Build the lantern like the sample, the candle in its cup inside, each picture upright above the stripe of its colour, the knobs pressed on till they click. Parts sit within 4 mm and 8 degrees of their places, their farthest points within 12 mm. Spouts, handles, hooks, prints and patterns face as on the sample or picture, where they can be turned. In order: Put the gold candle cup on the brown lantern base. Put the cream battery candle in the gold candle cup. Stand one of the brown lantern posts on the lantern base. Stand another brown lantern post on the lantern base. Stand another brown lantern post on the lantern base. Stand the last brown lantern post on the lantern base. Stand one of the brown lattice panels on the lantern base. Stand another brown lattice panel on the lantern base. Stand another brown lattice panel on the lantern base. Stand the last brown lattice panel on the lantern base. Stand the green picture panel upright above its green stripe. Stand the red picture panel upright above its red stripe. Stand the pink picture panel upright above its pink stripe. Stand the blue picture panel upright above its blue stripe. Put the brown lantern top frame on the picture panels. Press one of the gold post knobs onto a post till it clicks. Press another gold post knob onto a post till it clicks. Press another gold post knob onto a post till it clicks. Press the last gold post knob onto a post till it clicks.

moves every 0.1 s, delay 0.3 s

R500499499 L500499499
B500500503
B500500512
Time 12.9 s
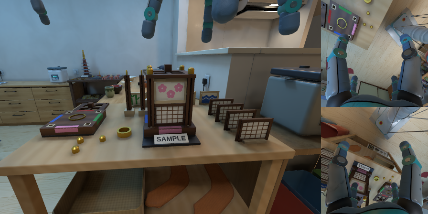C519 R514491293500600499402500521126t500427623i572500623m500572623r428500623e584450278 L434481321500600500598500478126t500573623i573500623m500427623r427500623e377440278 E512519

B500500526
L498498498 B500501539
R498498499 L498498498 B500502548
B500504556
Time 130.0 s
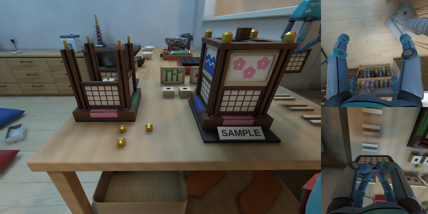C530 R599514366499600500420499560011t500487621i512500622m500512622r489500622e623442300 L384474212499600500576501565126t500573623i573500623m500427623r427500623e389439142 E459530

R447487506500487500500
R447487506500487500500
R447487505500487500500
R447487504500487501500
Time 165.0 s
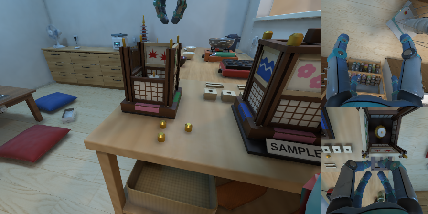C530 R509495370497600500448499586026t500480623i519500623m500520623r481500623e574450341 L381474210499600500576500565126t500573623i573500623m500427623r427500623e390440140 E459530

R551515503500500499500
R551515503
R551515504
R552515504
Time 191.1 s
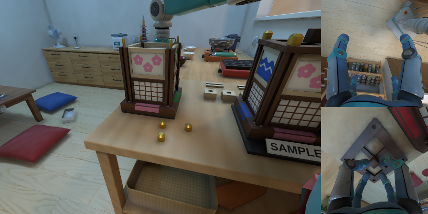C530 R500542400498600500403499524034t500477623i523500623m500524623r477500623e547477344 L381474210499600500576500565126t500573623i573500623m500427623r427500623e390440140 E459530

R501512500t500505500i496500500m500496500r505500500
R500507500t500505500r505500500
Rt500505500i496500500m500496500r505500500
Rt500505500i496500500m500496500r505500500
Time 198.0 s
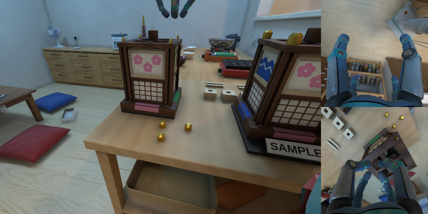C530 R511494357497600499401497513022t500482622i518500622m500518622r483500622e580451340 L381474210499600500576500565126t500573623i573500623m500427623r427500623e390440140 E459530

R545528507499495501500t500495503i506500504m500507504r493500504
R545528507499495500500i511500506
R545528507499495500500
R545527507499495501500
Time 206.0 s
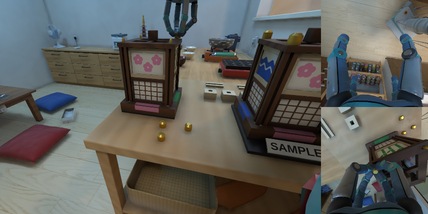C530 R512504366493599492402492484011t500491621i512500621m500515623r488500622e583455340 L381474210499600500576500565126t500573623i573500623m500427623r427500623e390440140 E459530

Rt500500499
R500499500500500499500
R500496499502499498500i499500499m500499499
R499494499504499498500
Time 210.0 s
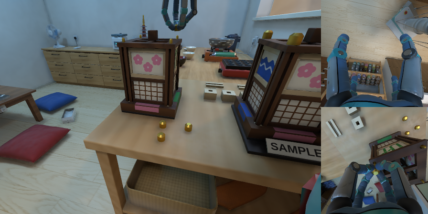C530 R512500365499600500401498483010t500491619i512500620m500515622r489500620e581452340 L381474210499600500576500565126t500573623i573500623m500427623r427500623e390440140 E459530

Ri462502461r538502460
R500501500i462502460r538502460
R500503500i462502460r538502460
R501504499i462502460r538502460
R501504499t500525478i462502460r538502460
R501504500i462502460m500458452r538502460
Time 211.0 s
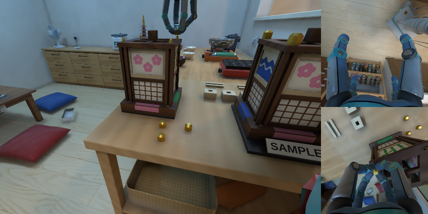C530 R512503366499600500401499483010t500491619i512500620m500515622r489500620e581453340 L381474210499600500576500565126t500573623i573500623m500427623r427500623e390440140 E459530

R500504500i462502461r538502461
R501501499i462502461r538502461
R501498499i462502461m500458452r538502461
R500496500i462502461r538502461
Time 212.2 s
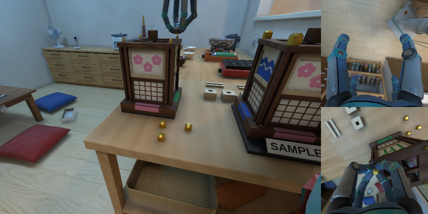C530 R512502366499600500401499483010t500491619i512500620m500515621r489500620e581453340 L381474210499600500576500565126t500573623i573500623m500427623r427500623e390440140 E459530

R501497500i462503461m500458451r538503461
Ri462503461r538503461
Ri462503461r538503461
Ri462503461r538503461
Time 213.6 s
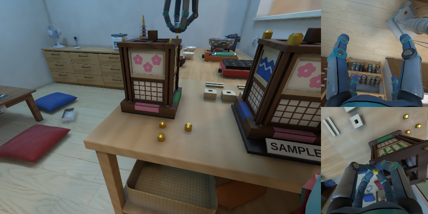C530 R513502366495600500402495483010t500491620i512500620m500515621r489500620e584453339 L381474210499600500576500565126t500573623i573500623m500427623r427500623e390440140 E459530

R500506499i462503461m500458451r538503461
R500506500i462503461r538503461
R501502500i462503461r538503461
Ri462503461r538503461
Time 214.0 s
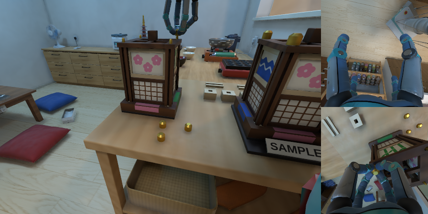C530 R513503366494600500402495483010t500491620i512500620m500515621r489500620e584454339 L381474210499600500576500565126t500573623i573500623m500427623r427500623e390440141 E459530

Ri462503461r538503461
Ri462503461r538503461
Ri462503461r538503461
R500503499i462503461r538503461
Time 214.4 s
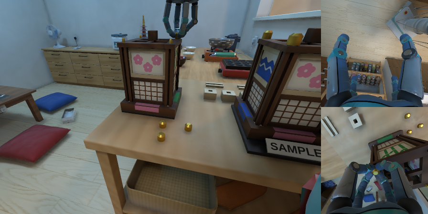C530 R513505366494600500402495483010t500491620i512500620m500515621r489500620e584454339 L381474210499600500576500565126t500573623i573500623m500427623r427500623e390440140 E459530

R500506499t500524481i462503461r538503461
R501508500i462503461r538503461
R501511500i462503461r538503461
R500513500i462503462m500458448r538503462
R501513499t500527476i462500462m500460460r538500460
R501515500499499499500
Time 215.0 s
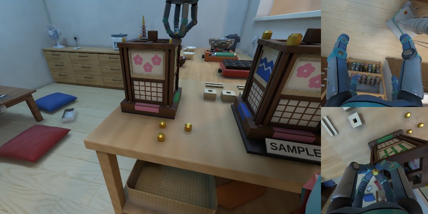C530 R512506366494600501402494483010t500491620i512500620m500514621r489500620e584455340 L381474210499600500576500565126t500573623i573500623m500427623r427500623e390440141 E459530

R500517500
R500517500
R500518499
hold
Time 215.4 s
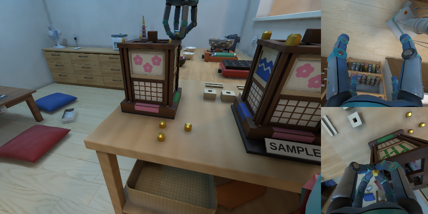C530 R512506366494600501402494483009t500491619i512500619m500514620r489500620e584455340 L381474210499600501576500565126t500573623i573500623m500427623r427500623e390440141 E459530

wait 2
R501512500
R500507500t500521484i468500473m500466472r532500472
R500502500t500508495i487500493m500486493r513500493
R501499499t500499500i500500501m500500501r500500501
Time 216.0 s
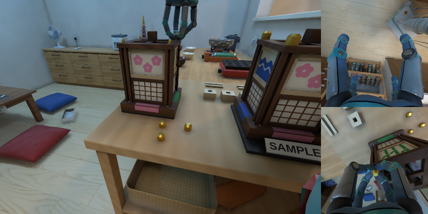C530 R512506366494600501402494483009t500491619i512500619m500514620r489500620e584455340 L381474210499600501576500565126t500573623i573500623m500427623r427500623e390440141 E459530

R501499499t500498500i501500500m500501500r499500500
R500499500t500497500i502500500m500502500r498500500
R500497500i502500499m500502499r498500499
R500494500
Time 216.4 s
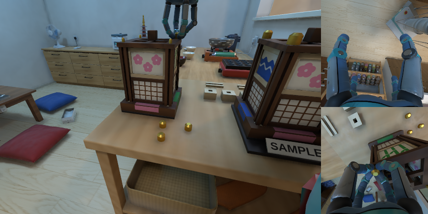C530 R512506366495600500402495483012t500490619i513500620m500515621r488500620e584455340 L381474210499600500576500565126t500573623i573500623m500427623r427500623e390440140 E459530

R500489499
R502484498
R507478494t500499500i501500500r498500500
R512476487t500495502i504500502m500502502r495500502
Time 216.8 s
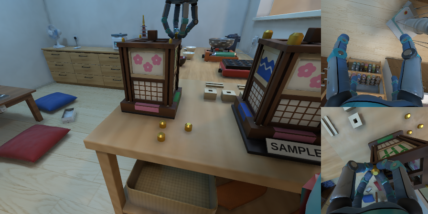C530 R512505366495600500402495482018t500487620i516500620m500518621r485500620e583455340 L381474210499600500576500565126t500573623i573500623m500427623r427500623e390440140 E459530

R521492476500500499500t500493503i505500503m500504502r494500503
R528514468t500494503i504500503m500502502r496500503
R528528465499500499500t500500501i499500500m500498499r502500499
R522533464499500499500t500499501i501500501m500500501r500500501
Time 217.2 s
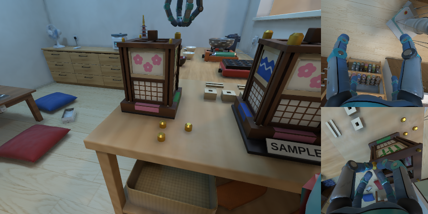C530 R515497363495600500402495482019t500485620i516500620m500518621r483500620e586452338 L381474210499600500576500565126t500573623i573500623m500427623r427500623e390440140 E459530

R513535462t500504499i494500498m500494498r507500498
R503535462500500499500t500498501i501500501m500501501r499500501
R493535462
R485534463499500499500e481514515
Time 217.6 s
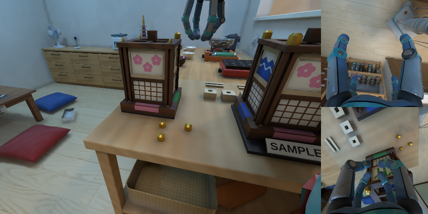C530 R526507349496600500402496483024t500481622i519500622m500519622r481500622e599451331 L381474210499600500576500565126t500573623i573500623m500427623r427500623e390440140 E459530

R481535464t500499500r498500501e474517519
R480536468
R485537475
R490535483500500499500
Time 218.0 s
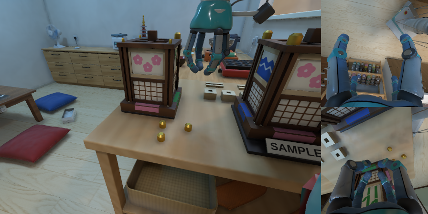C530 R524523332498600500402498483026t500480623i519500623m500519623r481500623e597455334 L381474210499600500576500565126t500573623i573500623m500427623r427500623e390440140 E459530

R495527490
R499516497
R501507500
hold
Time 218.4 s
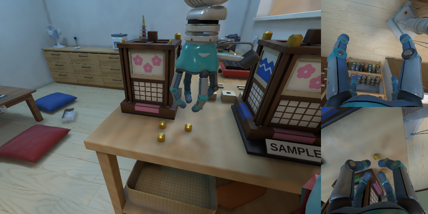C530 R517540321499600500401499483027t500480623i520500623m500520623r480500623e585466340 L381474210499600500576500565126t500573623i573500623m500427623r427500623e390440140 E459530

hold
hold
R500503500
R500508500
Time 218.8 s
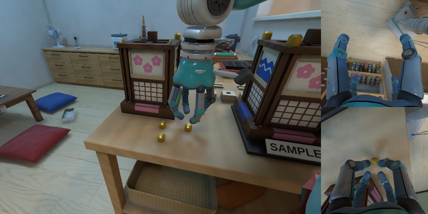C530 R517545320499600500401499483027t500480623i520500623m500520623r480500623e584469341 L381474210499600500576500565126t500573623i573500623m500427623r427500623e390440140 E459530

R501513499
R501516499
R501513500
R500507500t500504500i496500500m500497500r505500500
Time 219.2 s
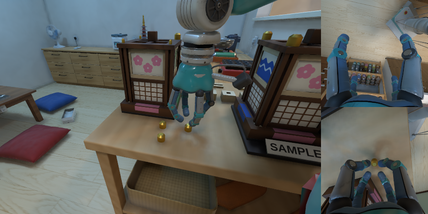C530 R517547320499600500401499483027t500480623i520500623m500520623r480500623e584471341 L381474210499600500576500565126t500573623i573500623m500427623r427500623e390440140 E459530

R500503500t500505500m500496500
Ri495500500m500496500r506500500
Rt500505500i495500500m500495500r506500500
Rt500505500i495500500m500496500r506500500
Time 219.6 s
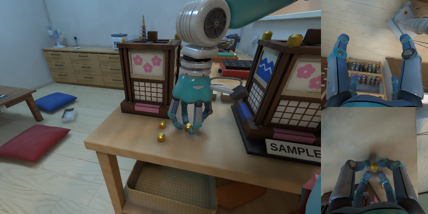C530 R517552320499600500401499483024t500481623i519500623m500519623r482500624e583474341 L381474210499600500576500565126t500573623i573500623m500427623r427500623e390440140 E459530

Ri495500500m500495500r506500499
R500499499t500501499i497500499m500498499r504500498
Rt500515491i477500486m500478487r523500485
Rt500528479i462500466m500463468r538500465
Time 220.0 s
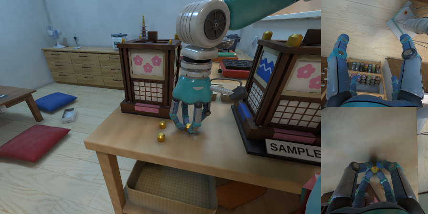C530 R517553320499600500401499483015t500486624i515500624m500515623r486500624e583474341 L381474210499600500576500565126t500573623i573500623m500427623r427500623e390440140 E459530

R501498500t500534469i456500449m500457452r544500448
R500493500i457500451m500458453r543500450
R500488500m500459454r543500451
R500482499t500532471i458500452
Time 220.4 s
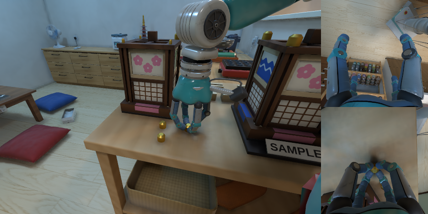C530 R517553320499600500401499483011t500488622i513500623m500513622r488500623e583474341 L381474210499600500576500565126t500573623i573500623m500427623r427500623e390440140 E459530

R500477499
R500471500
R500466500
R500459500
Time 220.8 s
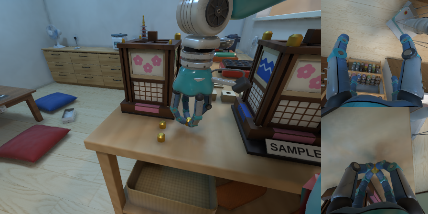C530 R517547320499600500401499483010t500489622i513500622m500513622r489500622e583472341 L381474210499600500576500565126t500573623i573500623m500427623r427500623e390440140 E459530

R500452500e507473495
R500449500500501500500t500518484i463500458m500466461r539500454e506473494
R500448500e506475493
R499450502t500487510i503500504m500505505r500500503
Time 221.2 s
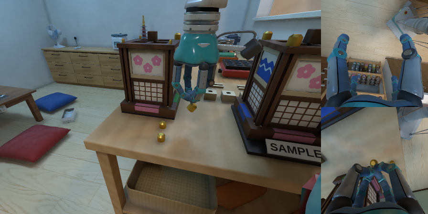C530 R517531320499600500402499483000t500501614i507500620m500506618r493500621e586464340 L381474210499600500576500565126t500573623i573500623m500427623r427500623e390440140 E459530

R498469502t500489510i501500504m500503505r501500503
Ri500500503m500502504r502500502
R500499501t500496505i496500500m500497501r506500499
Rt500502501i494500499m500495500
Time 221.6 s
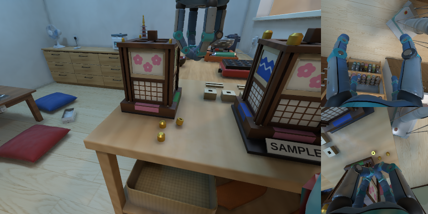C530 R516509321499600500401499483000t500499616i509500622m500507621r491500623e588453337 L381474210499600500576500565126t500573623i573500623m500427623r427500623e390440140 E459530

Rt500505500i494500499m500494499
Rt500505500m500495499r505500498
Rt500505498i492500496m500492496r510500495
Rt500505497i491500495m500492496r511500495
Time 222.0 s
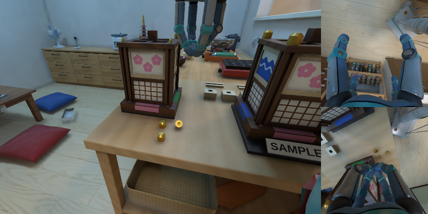C530 R516509321499600500401499483002t500492623i508500624m500508624r492500625e588452337 L381474210499600500576500565126t500573623i573500623m500427623r427500623e390440140 E459530

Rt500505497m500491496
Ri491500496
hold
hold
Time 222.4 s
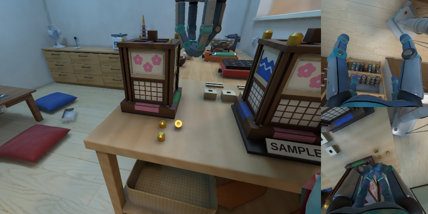C530 R516509321499600500401499483000t500493624i507500624m500507624r493500625e588452337 L381474210499600500576500565126t500573623i573500623m500427623r427500623e390440140 E459530

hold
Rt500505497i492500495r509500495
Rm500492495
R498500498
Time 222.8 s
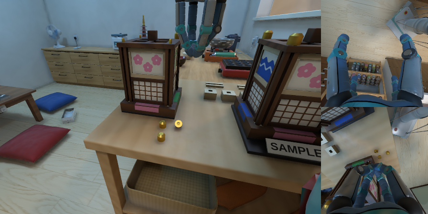C530 R516509321499600500401499483000t500493624i507500625m500507625r493500625e588452337 L381474210499600500576500565126t500573623i573500623m500427623r427500623e390440140 E459530

R494502496i492500496
R489506493500496500500m500493496
R484511489500491500500t500504497
R478519485500487500500t500502498i495500497m500495497r506500496
R472527483500484500500t500495499i503500498m500504498r497500497
R474535484500483500500t500488500i512500499m500512499r488500498
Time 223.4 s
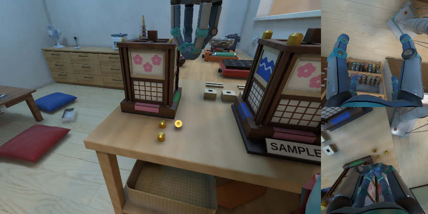C530 R514511320499600500402499481000t500493624i507500624m500507624r493500625e584453339 L381474210499600500576500565126t500573623i573500623m500427623r427500623e390440140 E459530

R482540488500483500500t500487500i513500499m500514499r486500499
R491541493500486501500
R497539497500492501500
R500531499500496500500r497500500
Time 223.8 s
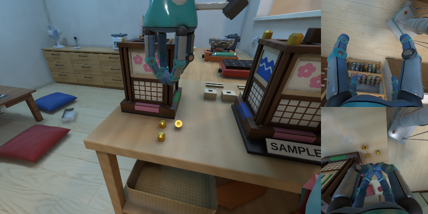C530 R503522313500600499408500460007t500489623i510500623m500510623r491500623e569462344 L381474210499600500576500565126t500573623i573500623m500427623r427500623e390440140 E459530

R501520499m500501500e497509500
R501510499m500499500r501500500
Rt500501500
hold
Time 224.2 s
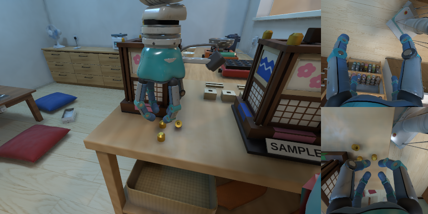C530 R500539311500600499415499447028t500479623i520500623m500521623r479500623e564473345 L381474210499600500576500565126t500573623i573500623m500427623r427500623e390440140 E459530

hold
R500499500
R500504500
R501510500
R501516500
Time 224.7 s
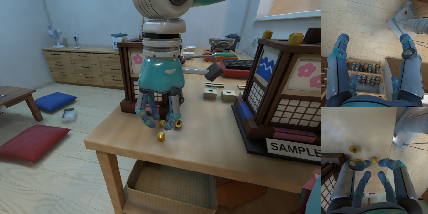C530 R500542311500600499415499447027t500480623i521500623m500520623r480500623e563473345 L381474210499600500576500565126t500573623i573500623m500427623r427500623e390440140 E459530

R500519500
R500515500
R500509500t500504500i496500500m500497500r504500500
R501504499m500496500r505500500
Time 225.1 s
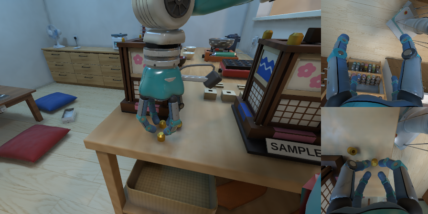C530 R500547311500600499415499447026t500480623i521500623m500520623r480500623e563476345 L381474210499600500576500565126t500573623i573500623m500427623r427500623e390440140 E459530

Rt500505500i495500500r505500500
R500499500t500505500i495500500m500496500r505500500
Rt500505500i495500500m500496500r505500500
Rt500505500i495500500r506500500
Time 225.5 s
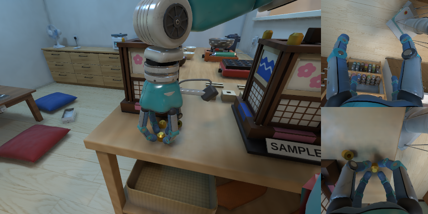C530 R500552311500600499415499447022t500483623i519500623m500518623r482500623e563479345 L381474210499600500576500565126t500573623i573500623m500427623r427500623e390440140 E459530

Rt500501500i499500500m500499500r502500499
Rt500514491i479500487m500479488r522500486
Rt500527479i463500467m500463469r537500466
R501498500t500534468i457500450m500457452r543500450
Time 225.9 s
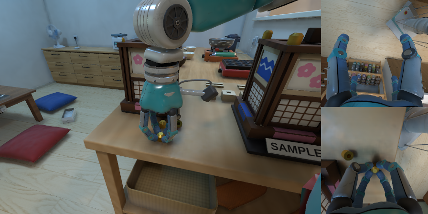C530 R500552311500600499415499447015t500487624i515500624m500516623r486500624e563479345 L381474210499600500576500565126t500573623i573500623m500427623r427500623e390440140 E459530

R501493499t500532470i458500453m500458453r542500452
R500487499t500531471
R500482499t500530473i459500455m500458454
R500477500m500457454
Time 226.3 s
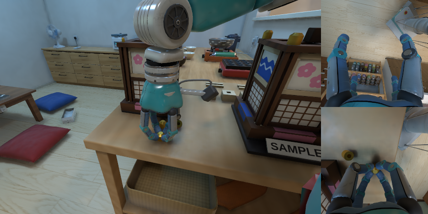C530 R500552311500600499415499447011t500490621i512500622m500514622r488500622e563479345 L381474210499600500576500565126t500573623i573500623m500427623r427500623e390440140 E459530

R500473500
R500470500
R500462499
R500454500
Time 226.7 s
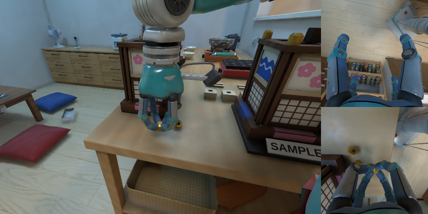C530 R500543311499600499415499447010t500491621i512500621m500515622r489500622e563475345 L381474210499600500576500565126t500573623i573500623m500427623r427500623e390440140 E459530

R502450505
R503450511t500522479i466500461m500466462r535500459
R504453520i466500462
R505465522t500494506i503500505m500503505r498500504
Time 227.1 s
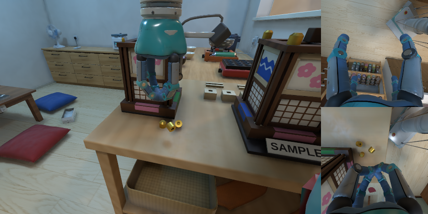C530 R500526312499600499415499447000t500497617i506500618m500506618r494500619e565466345 L381474210499600500576500565126t500573623i573500623m500427623r427500623e390440140 E459530

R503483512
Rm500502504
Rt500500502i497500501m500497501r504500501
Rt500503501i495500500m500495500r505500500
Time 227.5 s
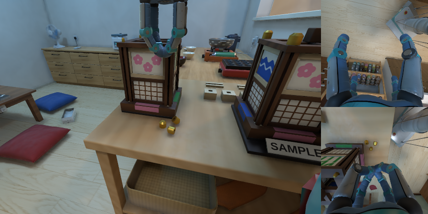C530 R502509319499600499415499447000t500495619i508500621m500507621r493500621e571456343 L381474210499600500576500565126t500573623i573500623m500427623r427500623e390440140 E459530

R501499500t500504501i494500500m500494500r506500500
Rt500505499i493500498m500494498r507500497
Rt500510494i484500491m500485491r517500490
Rt500506497i490500495m500490495r511500495
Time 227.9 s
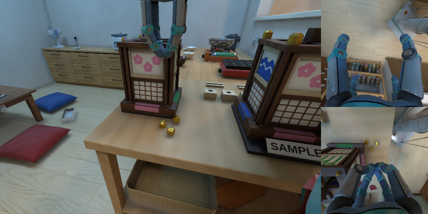C530 R502509319500600499415499447001t500493624i509500624m500508624r492500625e571456343 L381474210499600500576500565126t500573623i573500623m500427623r427500623e390440140 E459530

hold
Rm500492496
hold
hold
